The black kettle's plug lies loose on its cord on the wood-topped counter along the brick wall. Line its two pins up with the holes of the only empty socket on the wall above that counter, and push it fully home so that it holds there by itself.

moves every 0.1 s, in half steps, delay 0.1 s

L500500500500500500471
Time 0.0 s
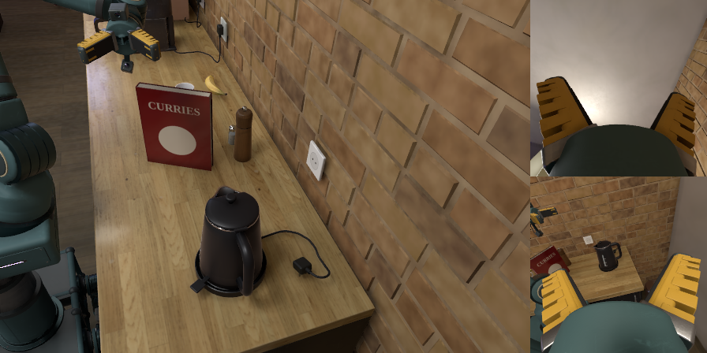C542 R348588320598507521521501402087e256557376 L438583422515507401599495514087e349563457

L504502500503498501500
L511506498506494501500
L520512494512488504500
L532518491520482506500
L550524485529476508500
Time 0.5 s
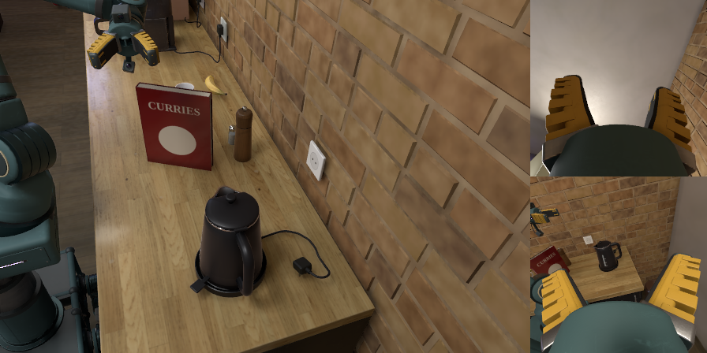C542 R348588320598507521521501402087e256557376 L441584422520513403598496520061e350562456

L568534481535470511500
L587544476540464515500
L597550474541462517500
L605556472541462517500
L605558472537466514500
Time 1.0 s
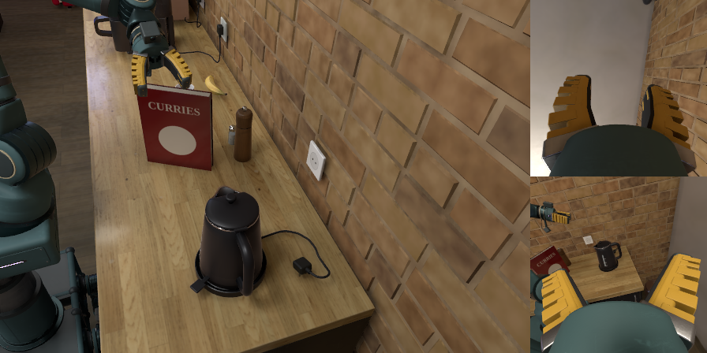C542 R348588320598507521521501402087e256557376 L462595416541546422589497545059e358554442

L607562471533470515500
L608562470530474514500
L607564471525480513500
L607564471521484511500
L604568470515486509500
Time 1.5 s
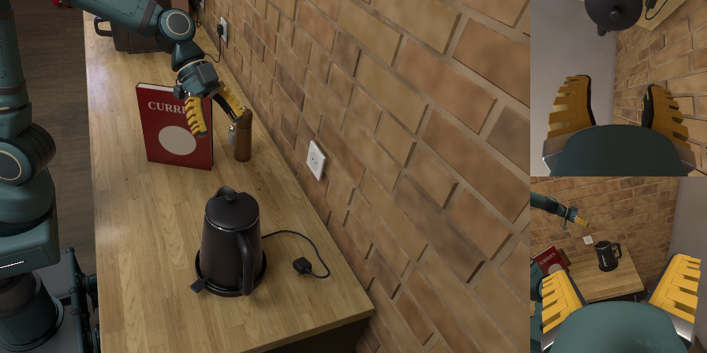C542 R348588320598507521521501402087e256557376 L489610409548570447578493562059e382550432

L601570469513490509500
L598572472510494508500
L596576473509496506500
L592582470506500506500
L589586472503504505500
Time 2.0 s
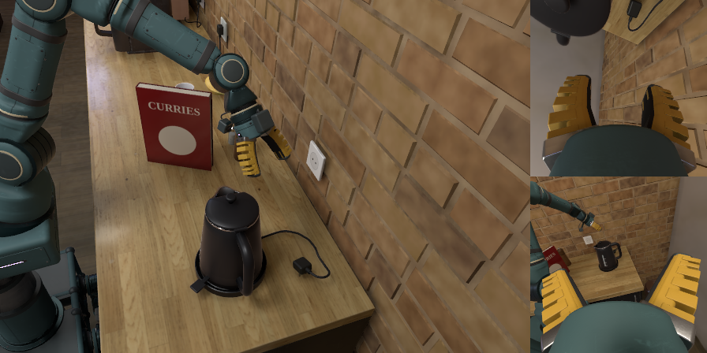C542 R348588320598507521521501402087e256557376 L515629402546578458575492566059e412557428

L583590474499506503500
L578598474497508502500
L568604476497510502500
L557608478494512501500
L543612482493514500500e576584512
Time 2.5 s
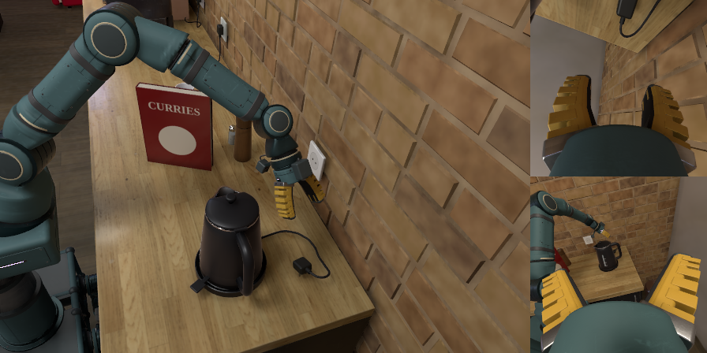C542 R348588320598507521521501402087e256557376 L535654395539580454579496561059e438573425

L529612486492514498500
L518606491493512497500
L507590493494510499500
L500564496497508499500
L496540498497506499500
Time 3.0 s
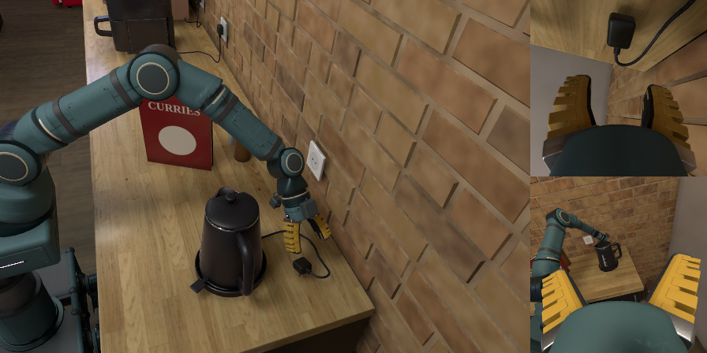C542 R348588320598507521521501402087e256557376 L540680393534577446585499552059e454593428

L497520499
hold
L500502500
hold
L500500500
L500504500
L498512501
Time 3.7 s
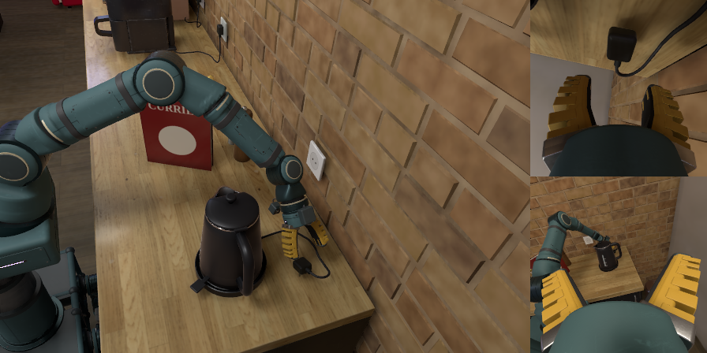C542 R348588320598507521521501402087e256557376 L540684393534576444586499551059e456597429

L498526501
L497542502
L498552501
L498556501
L498546501502500499500
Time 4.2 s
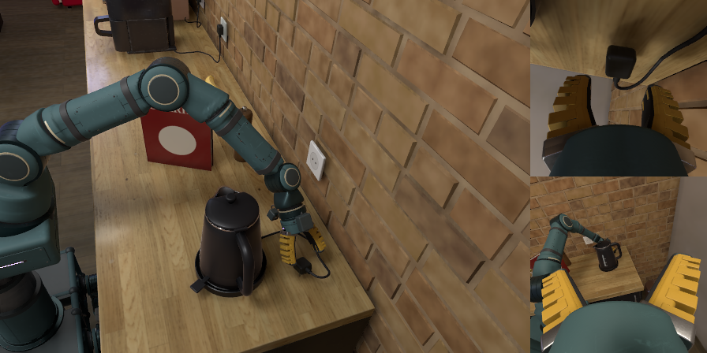C542 R348588320598507521521501402087e256557376 L539691393534576444586499550059e458601430

L498530501
L500516500
L500506500
hold
hold
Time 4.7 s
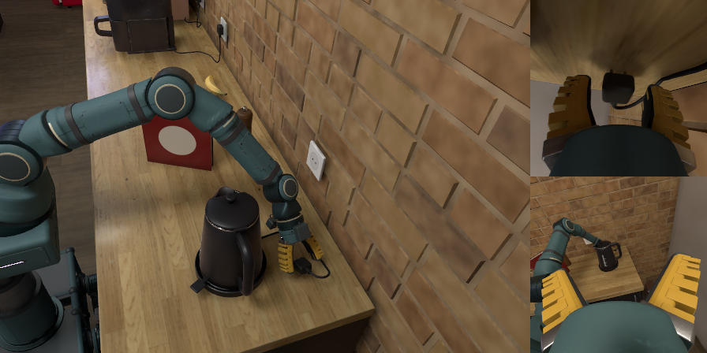C542 R348588320598507521521501402087e256557376 L539699393534576445586498550059e460606431

L500500500500500500460
L500500500500500500460
L500500500500500500460
hold
L500500500500500500460
L500500500500500500463
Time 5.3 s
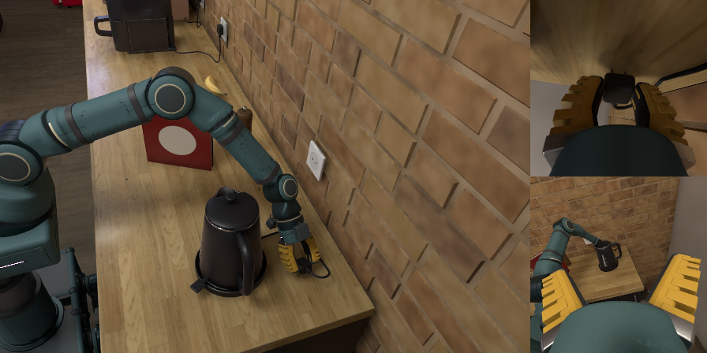C542 R348588320598507521521501402087e256557376 L539699393534576445586498550033e460606431

hold
L502498503502502499500
L504492507502504496500
L507478519505510490500
L509466532513516483500
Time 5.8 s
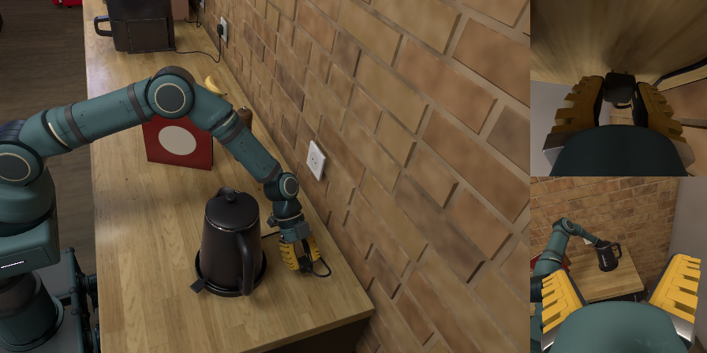C542 R348588320598507521521501402087e256557376 L540698394534576445587496549033e460606431

L505456549521522477500
L501450558530526472500
L498450568535526469500
L492454571541526467500
L489462568543524471500
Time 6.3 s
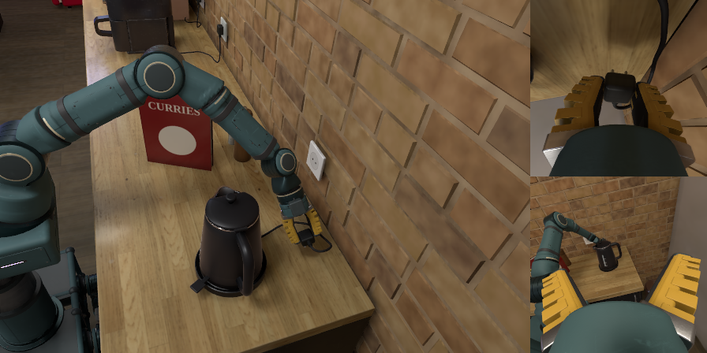C542 R348588320598507521521501402087e256557376 L540686408542579456591466525033e454596435

L488466564546522471500
L487470562547522473500
L487474558548522475500
L486476553549522476500
L487478551550522478500
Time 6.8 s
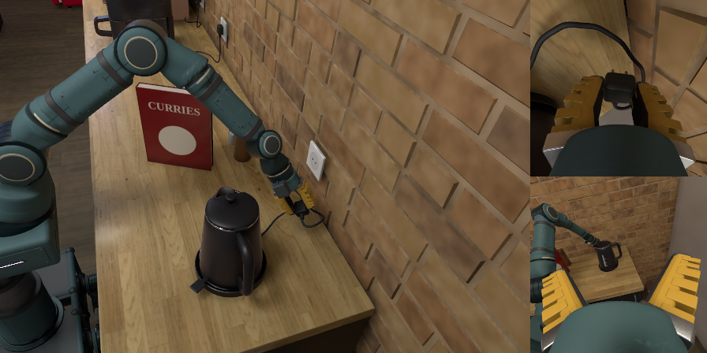C542 R348588320598507521521501402087e256557376 L537678424555581479580442487033e446585437

L488480552550522478500
L490482549551522480500
L491484546551520480500
L492484543551520480500
L492486543550518483500
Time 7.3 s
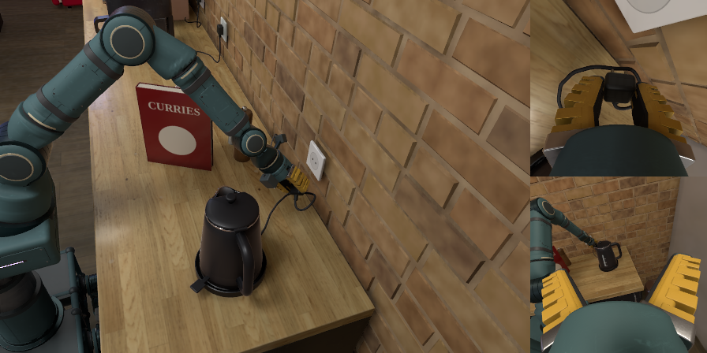C542 R348588320598507521521501402087e256557376 L534673437568573503563444446033e441578435

L493486542550518483500
L497488537553518483500
L500490538553516483500
L502490534553514483500
L506492532553514483500
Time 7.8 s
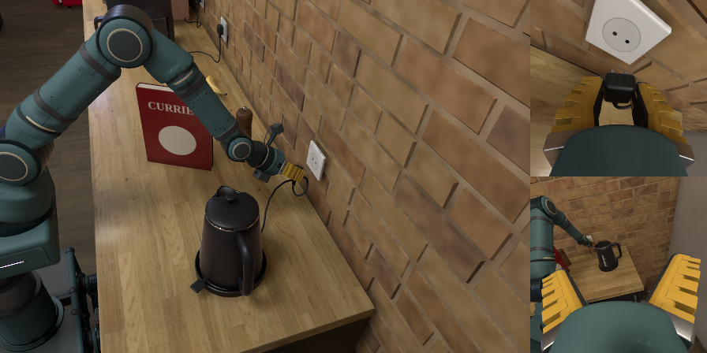C542 R348588320598507521521501402087e256557376 L533670447580556521544469416033e441577430

L510494527548512486500
L513494520541508491500
L513496513529506494500
L509498506518504496500
L505500504511502498500
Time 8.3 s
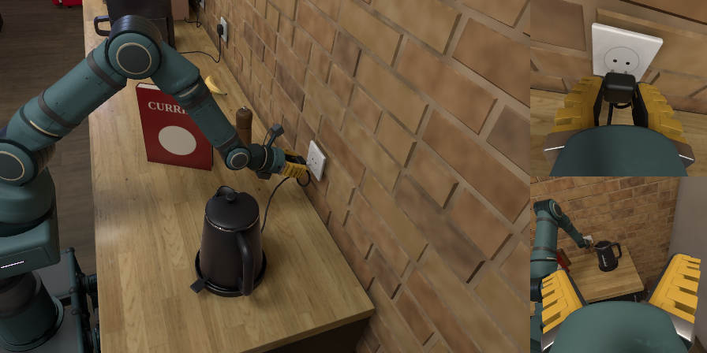C542 R348588320598507521521501402087e256557376 L536668453587539531535497406033e445580427

hold
hold
hold
L501498502499502503500
L506496501
L507494500499502506500
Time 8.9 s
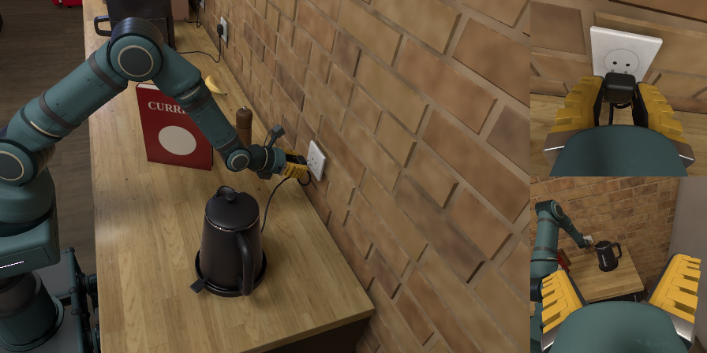C542 R348588320598507521521501402087e256557376 L536668453587538531534500406033e445581427

L509494499499502506500
L511494503
L510498505498500501500
L510500505
L512500504
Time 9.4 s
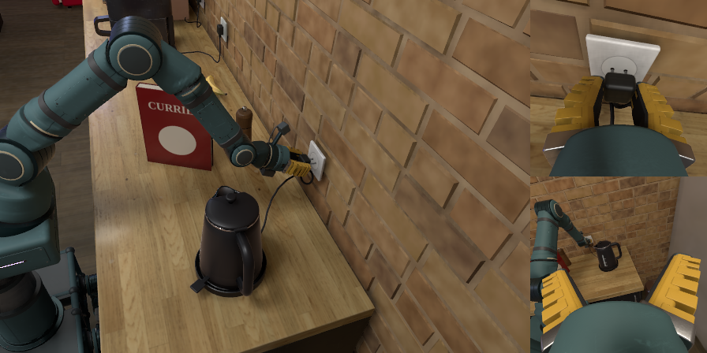C542 R348588320598507521521501402087e256557376 L539667453586541530533500406033e445581427

L512500504
L512500504
L512500504
L515500505
L515500505
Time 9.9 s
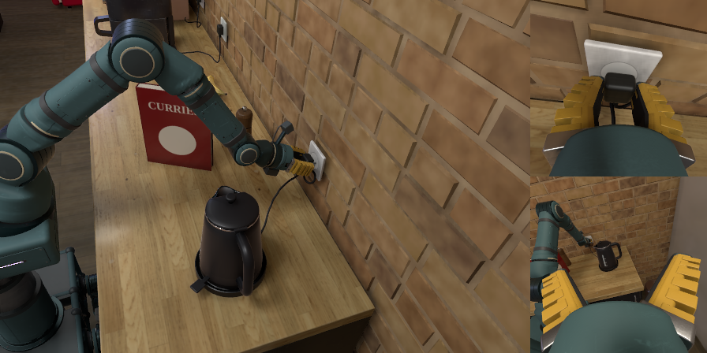C542 R348588320598507521521501402087e256557376 L541667454586541530533500406033e447582427

L515500505
L519500507
L524500508
L525500510
L525500510
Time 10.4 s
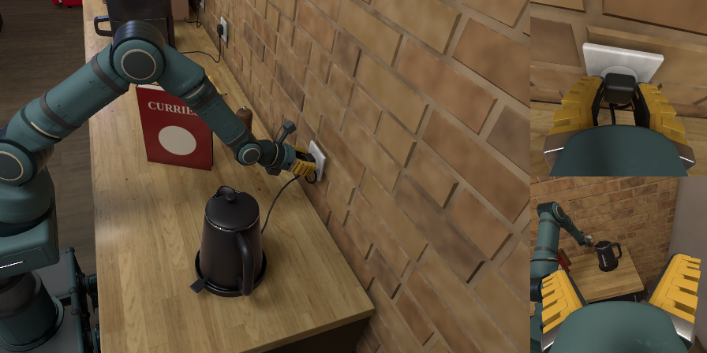C542 R348588320598507521521501402087e256557376 L542667455586541530533500406034e447583427

L524498508
hold
L518498505
hold
hold
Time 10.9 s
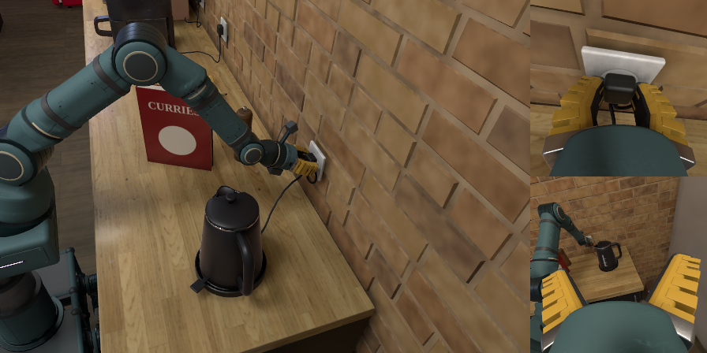C542 R348588320598507521521501402087e256557376 L544667455586541530533500406035e448584427

L515498505
L512498504
L508498502
L503498501
L500498500
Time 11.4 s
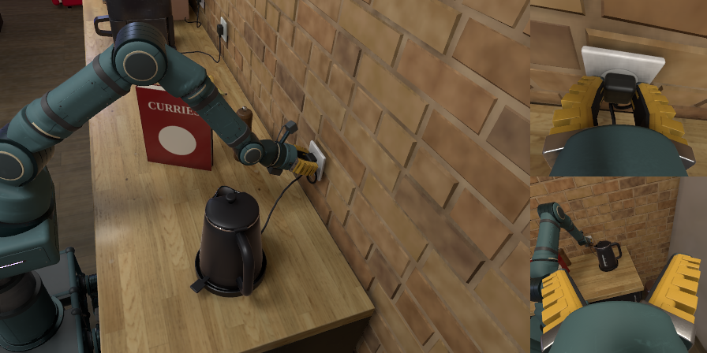C542 R348588320598507521521501402087e256557376 L543667455586541530533500405034e447584427

L499500498
L496500498
hold
hold
L497500499500500500529
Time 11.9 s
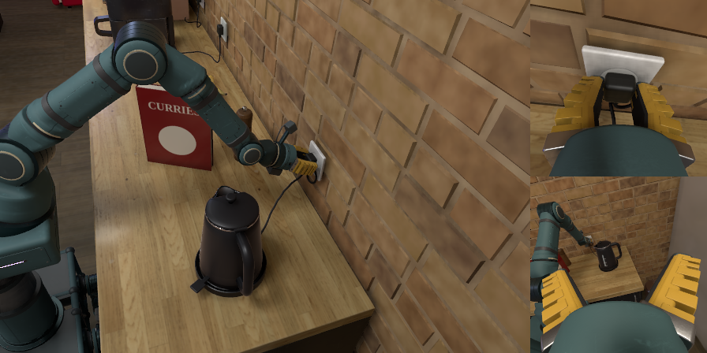C542 R348588320598507521521501402087e256557376 L543667455586541530533500405033e447583427

hold
hold
hold
hold
L496500498
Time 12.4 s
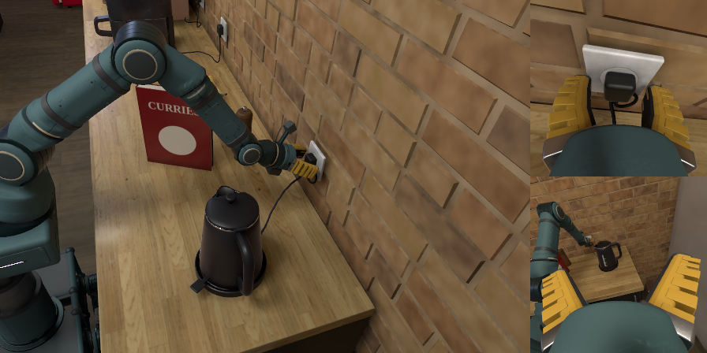C542 R348588320598507521521501402087e256557376 L543667455586541530533500405059e447583427

L491500496
L479500492
L464500487
L450498484
L440494483
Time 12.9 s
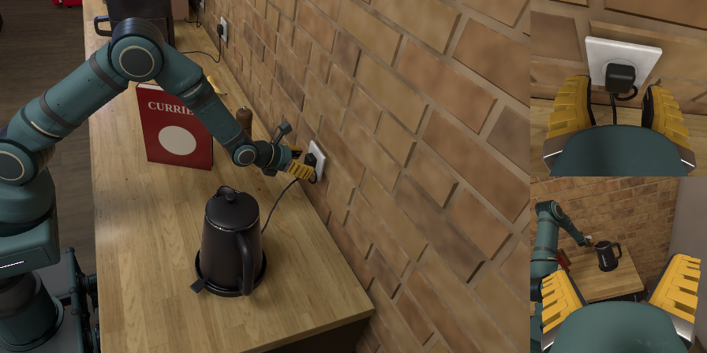C542 R348588320598507521521501402087e256557376 L537667453586541530533500405059e444579427

L439492486
L447488491
L462488496
L476492499
L487496501
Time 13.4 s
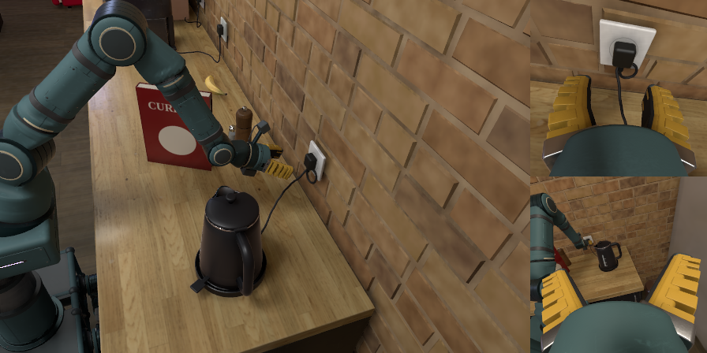C542 R348588320598507521521501402087e256557376 L525665450586541530533500405059e438574427

hold
hold
hold
hold
hold
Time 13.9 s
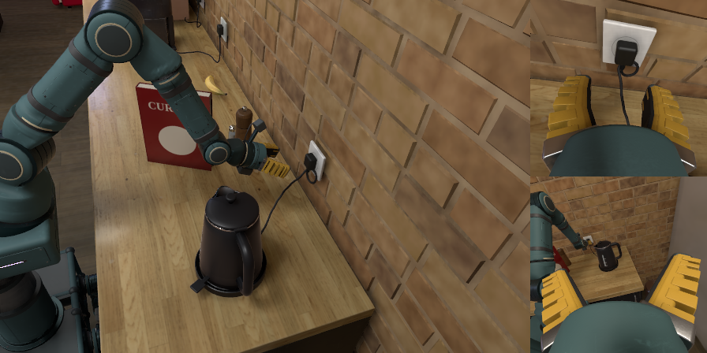C542 R348588320598507521521501402087e256557376 L523664450586541530533500405059e437573427

hold
hold
hold
hold
hold
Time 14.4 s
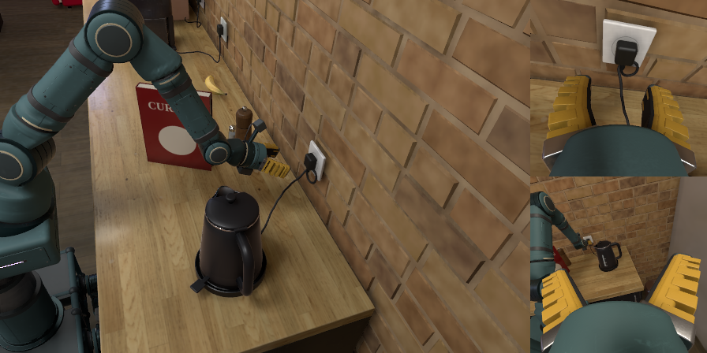C542 R348588320598507521521501402087e256557376 L523664450586541530533500405059e437573427

done
